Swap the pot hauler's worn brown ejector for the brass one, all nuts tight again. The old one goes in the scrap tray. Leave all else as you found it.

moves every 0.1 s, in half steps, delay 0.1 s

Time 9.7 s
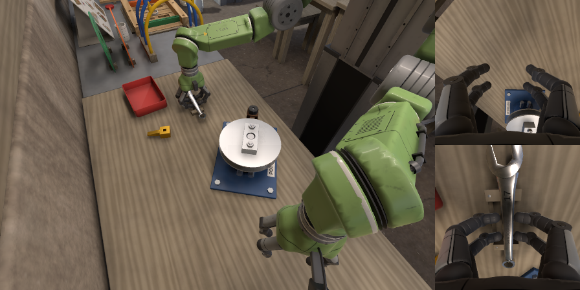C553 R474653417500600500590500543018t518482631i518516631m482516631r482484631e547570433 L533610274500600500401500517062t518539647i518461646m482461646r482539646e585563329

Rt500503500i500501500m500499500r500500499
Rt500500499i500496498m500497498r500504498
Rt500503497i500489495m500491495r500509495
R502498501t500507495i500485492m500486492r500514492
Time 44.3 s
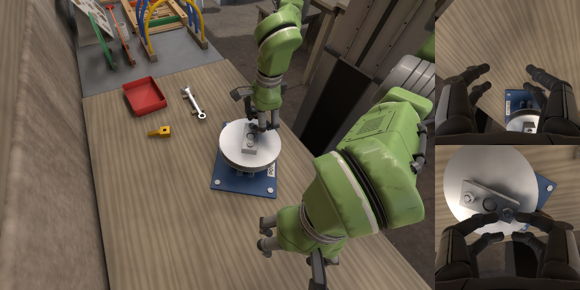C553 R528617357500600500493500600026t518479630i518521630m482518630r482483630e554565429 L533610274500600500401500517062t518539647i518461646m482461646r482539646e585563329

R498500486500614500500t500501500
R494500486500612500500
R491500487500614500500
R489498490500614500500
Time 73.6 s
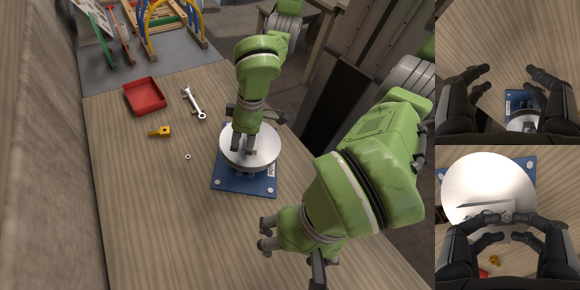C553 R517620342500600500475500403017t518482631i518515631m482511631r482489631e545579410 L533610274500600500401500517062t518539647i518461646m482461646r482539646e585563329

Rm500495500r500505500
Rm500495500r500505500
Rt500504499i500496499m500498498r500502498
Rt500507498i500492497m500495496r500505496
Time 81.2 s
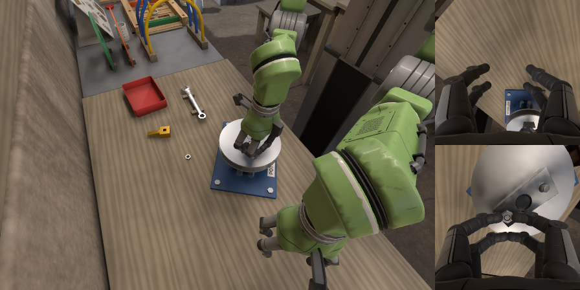C553 R525620338499600500558500581012t519486630i518514631m482506630r482494630e548576410 L533610274500600500401500517062t518539647i518461646m482461646r482539646e585563329

R507500517500390500500
R504500518501390498500
R500498518501392498500
R497498519500392500500
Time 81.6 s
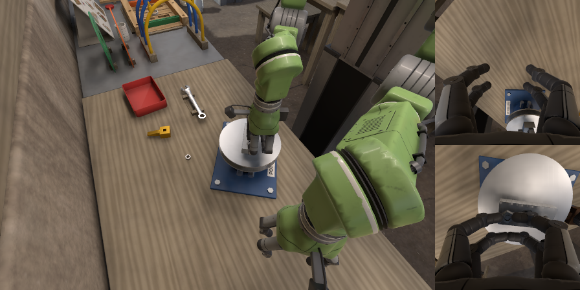C553 R525620342500600500472500596012t519486630i518514631m482506630r482494630e549575413 L533610274500600500401500517062t518539647i518461646m482461646r482539646e585563329

R494500517500390500500t500504498i500493497m500494497r500506497
R492500516500390500500t500501499i500497499m500498499r500502499
R491498513500398500500t500499500i500501500m500501500r500499500
R494494508500442500500t500499500i500501500
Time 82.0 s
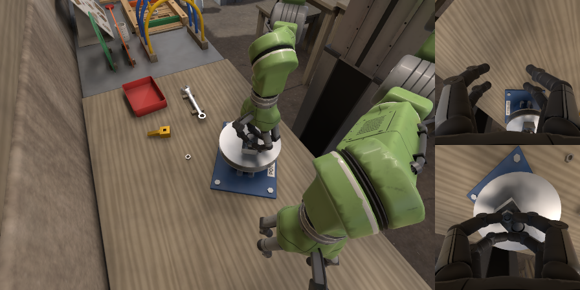C553 R524620345500600500418500557014t519485630i518515631m482506630r482493630e549573416 L533610274500600500401500517062t518539647i518461646m482461646r482539646e585563329

R501488503500494500500t500498500i500502500m500502500r500498500
R506486496500552500500t500498500i500502500m500502500r500498500
R512486490500596500500t500495500i500505500m500508500r500492500
R511490487500616500500t500495500i500506499m500512500r500488500
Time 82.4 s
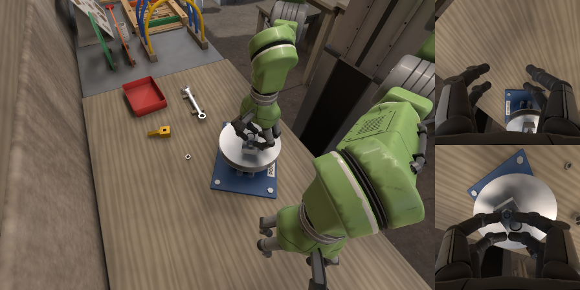C553 R525617344500600500437500578020t519482630i518518631m482510630r482490630e549573415 L533610274500600500401500517062t518539647i518461646m482461646r482539646e585563329

R507496486500618500500t500497500i500503499
R505498485500618500500
R501498485500620500500
R496498485499620502500
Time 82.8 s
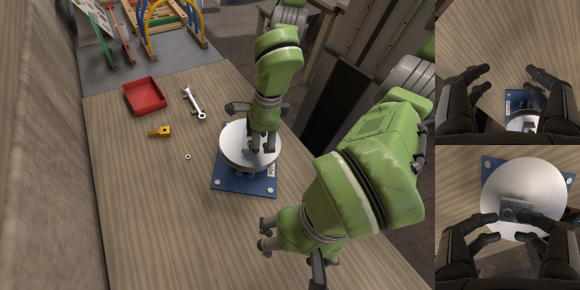C553 R525617339500600500530500595026t519479630i518521630m482520630r482480630e548575411 L533610274500600500401500517062t518539647i518461646m482461646r482539646e585563329

R493500487500618500500
R490500488500618500500
R487498491500618500500
R485498495499618502500
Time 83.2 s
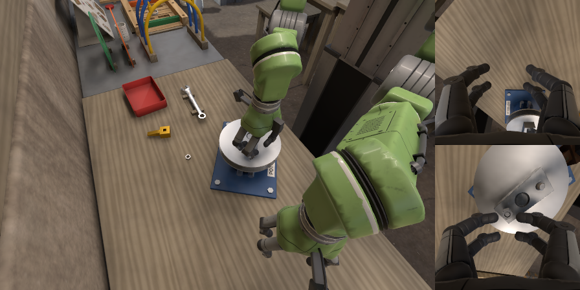C553 R523617337500600500592500538026t519479630i518521630m482520630r482480630e547575407 L533610274500600500401500517062t518539647i518461646m482461646r482539646e585563329

R485498499499620502500
R485498504500618500500
R483498507498620499500
R484500510498618499500
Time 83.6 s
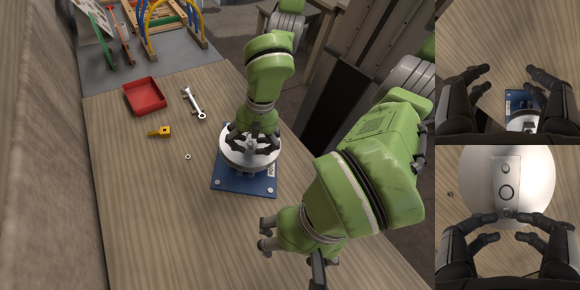C553 R520617337500600500593500463026t519479630i518521630m482520630r482480630e545576406 L533610274500600500401500517062t518539647i518461646m482461646r482539646e585563329

R487500513500618500500
R489506517500618500500
R493510519500618500500t500504500i500498500m500498500r500502500
R495512518500618500500t500506500i500495500m500496500r500504500
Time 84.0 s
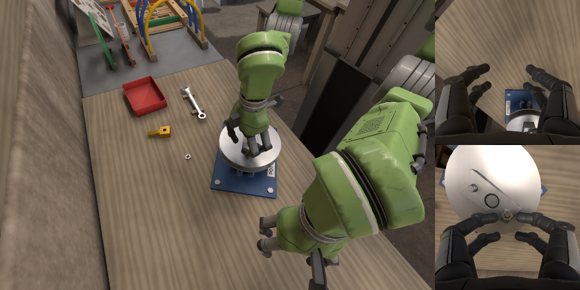C553 R517618340500600500521500402023t519481631i518520630m482519630r482481630e545578408 L533610274500600500401500517062t518539647i518461646m482461646r482539646e585563329

R497512519500610500500m500496500r500504500
R500506513500570500500t500503500i500495500m500496500r500504500
R501502507500526500500t500497500i500495500m500496500r500504500
Ri500495500m500496500r500504500
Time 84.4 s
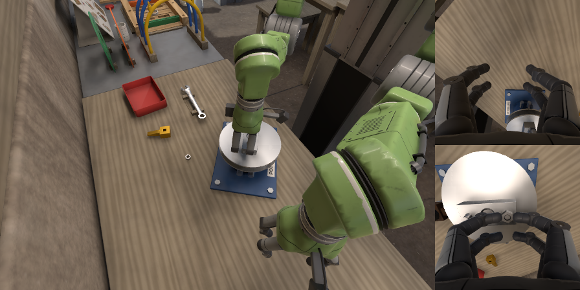C553 R517620342500600500479500402016t519483631i518515631m482514630r482486630e545579410 L533610274500600500401500517062t518539647i518461646m482461646r482539646e585563329

Ri500501500m500496501r500504501
Rm500496500r500504500
Rm500495500r500505500
Rm500495500r500505500
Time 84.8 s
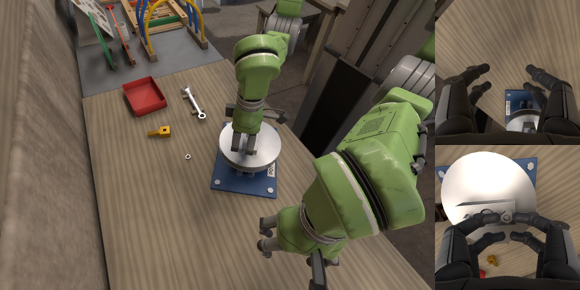C553 R517620342500600500479500402019t519481630i518516631m482509630r482491631e545579410 L533610274500600500401500517062t518539647i518461646m482461646r482539646e585563329

Rm500495500r500505500
Rt500502500i500499500m500499500r500501500
Rt500505499i500495498m500497498r500503498
Rt500507497i500491496m500493495r500507495
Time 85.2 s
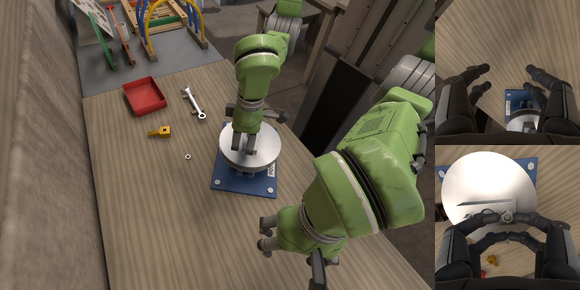C553 R517620342500600500479500402015t519484630i518515630m482506630r482493630e545579410 L533610274500600500401500517062t518539647i518461646m482461646r482539646e585563329

R501498498500472500500t500507497i500490495m500492495r500508495
R502498492500428500500
R504498487500398500500t500506498i500491496m500492496r500508496
R506498487500390500500
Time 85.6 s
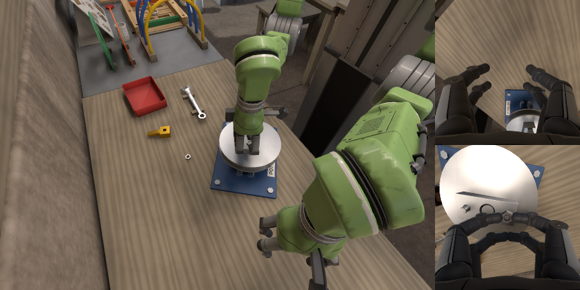C553 R517620340500600501523501403012t519486630i518514630m482506630r482494630e545578408 L533610274500600500401500517062t518539647i518461646m482461646r482539646e585563329

R509498487498388499500i500491496
R512498490498390499500
R515498492500390500500
R516498495499388502500
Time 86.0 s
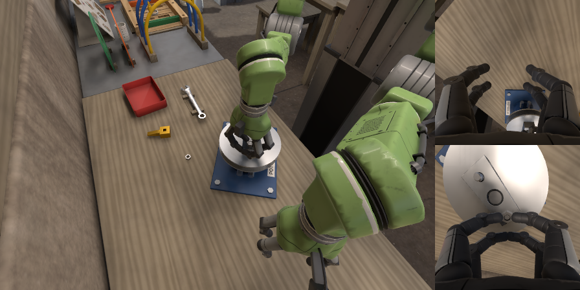C553 R519620337500600500591500459012t519486630i518514630m482506630r482494630e545577407 L533610274500600500401500517062t518539647i518461646m482461646r482539646e585563329

R519500498500388500500
R519500503500390500500
R517498506500388500500
R516498508500388500500e504504509
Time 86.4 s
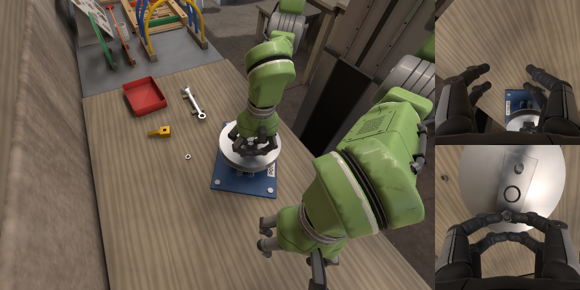C553 R523620337500600500592500540012t519486630i518514630m482506630r482494630e547576407 L533610274500600500401500517062t518539647i518461646m482461646r482539646e585563329

R514500512500390500500e506504510
R513500513500390500500e505504512
R510498516500388500500
R508498520500388500500
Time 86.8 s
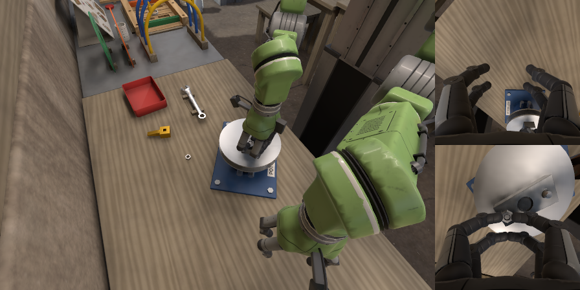C553 R525620339499600500543500590012t519486630i518514630m482506630r482494630e548577410 L533610274500600500401500517062t518539647i518461646m482461646r482539646e585563329

R504498520500388500500
R502500519500390500500
R497500519501390498500
R493500519501388498500
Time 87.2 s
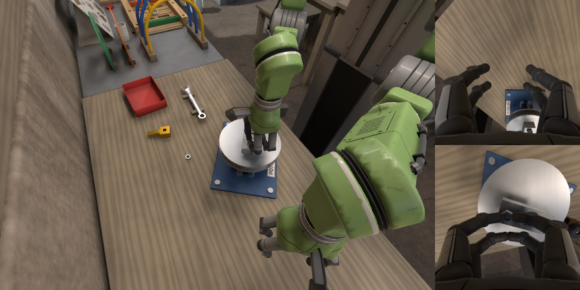C553 R525620343500600500464500593012t519486630i518514631m482506630r482494630e549576414 L533610274500600500401500517062t518539647i518461646m482461646r482539646e585563329

R490498515500388500500
R489498513500390500500
R490496511500418500500
R496490504500462500500
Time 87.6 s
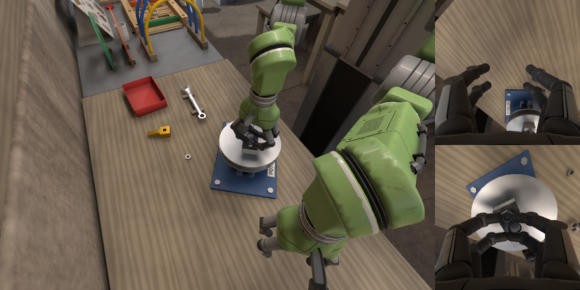C553 R523619345500600500410500544012t519486630i518514631m482506630r482494630e549574416 L533610274500600500401500517062t518539647i518461646m482461646r482539646e585563329

R501484503500490500500
R502478501
R501478503
R501482503
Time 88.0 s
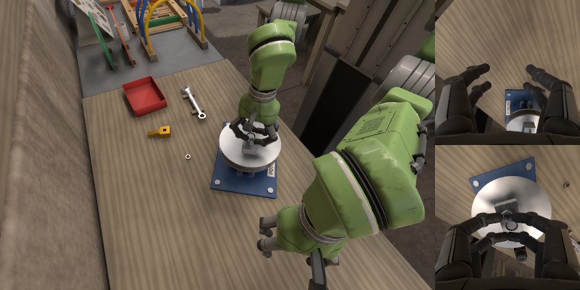C553 R523615345500600500408500540012t519486630i518514631m482506630r482494630e549573415 L533610274500600500401500517062t518539647i518461646m482461646r482539646e585563329

R501488503
hold
hold
R498498504
R491496509500504500500
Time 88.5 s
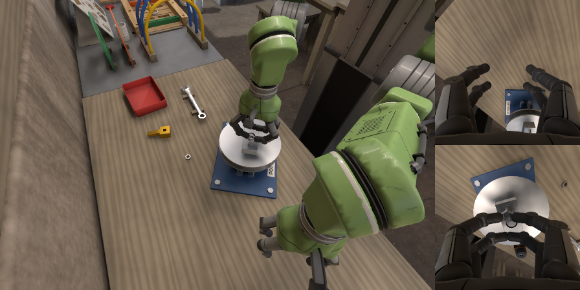C553 R523614345500600500408500540012t519486630i518514631m482506630r482494630e548572415 L533610274500600500401500517062t518539647i518461646m482461646r482539646e585563329

R480492517500508500500
R454490533499516502500
R433492549500526500500
R417500559500532500500
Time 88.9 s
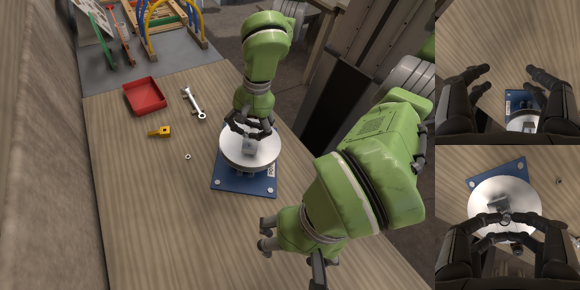C553 R514613351500600500414500551012t519486630i518514631m482506630r482494630e547572417 L533610274500600500401500517062t518539647i518461646m482461646r482539646e585563329

R408510563500534500500
R407524565500534500500
R411538561501532503500e486496515 Le498502499
R425558552501528503500
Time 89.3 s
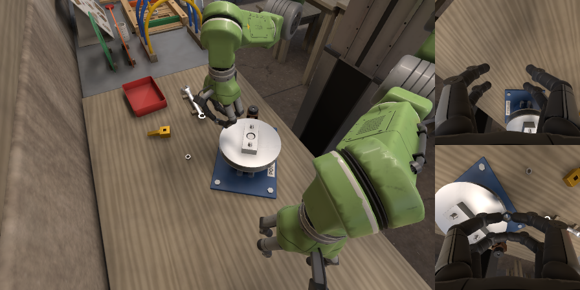C553 R496616363501600500427501568012t519486630i518514631m482506630r482494630e544572421 L533610274500600500401500517062t518539647i518461646m482461646r482539646e585563329

R438574543501524503500
R454588533499518502500
R468592524499512502500
R481588515499508502500
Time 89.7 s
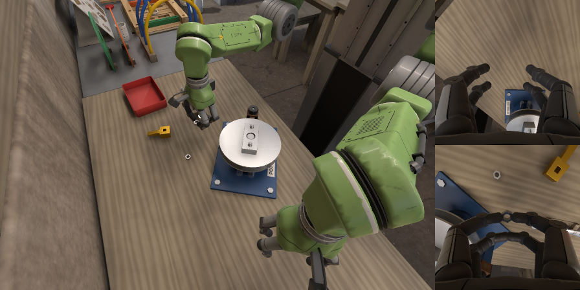C553 R483635372501600500439500580012t519486630i518514631m482506630r482494630e541575422 L533610274500600500401500517062t518539647i518461646m482461646r482539646e585563329

R492580507
R499568502
R503556499
R503540499
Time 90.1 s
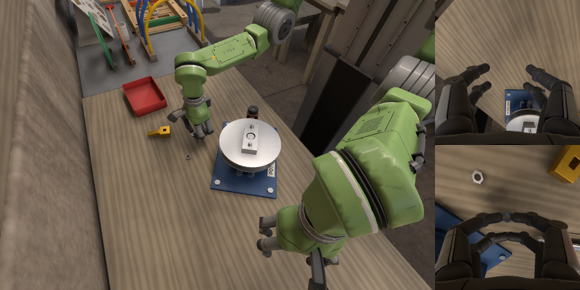C553 R482650372501600500441500581012t519486630i518514631m482506630r482494630e540577422 L533610274500600500401500517062t518539647i518461646m482461646r482539646e585563329

R502528501t500504498i500493497m500494497r500506497
R502516501t500502499i500497499m500498499r500502499
R502508501t500499500i500501500m500501500r500499500
R502502501t500499500i500501500
